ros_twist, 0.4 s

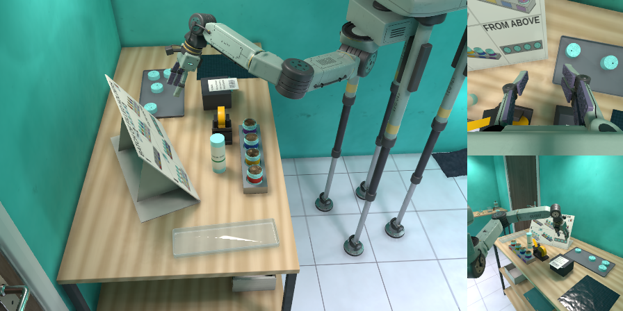R 833 -178 163, 46 -4 -89, -10 -99 -1, 62. Base. Camera 1075 1052 1031, -25 -67 -70, -93 36 -2

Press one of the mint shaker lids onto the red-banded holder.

twist: {linear: {x: 0.138, y: -0.168, z: -0.066}, angular: {x: 0.01, y: 0.03, z: -0.29}}
gripper: {position: 0.062}
cmd_vel: {linear: {x: 0.000, y: 0.000}, angular: {z: 0.000}}
